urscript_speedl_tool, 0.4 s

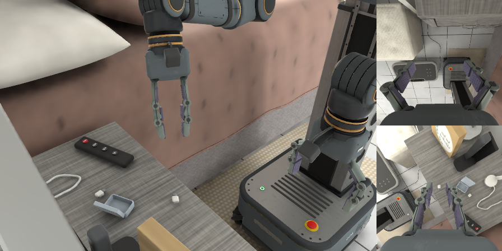R -31 411 533, 8 88 -46, -99 0 -16, 32. L 241 494 450, -7 100 -5, -63 0 77, 106. Camera 1301, 0 61 79, 100 1 0

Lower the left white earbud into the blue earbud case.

speedl(in_tool([-0.044, 0.002, 0.080, 0.00, 0.00, 0.00]), a=5) # right
rq_move(178) # right
speedl(in_tool([-0.008, 0.000, 0.091, 0.00, 0.00, 0.00]), a=5) # left
rq_move(0) # left
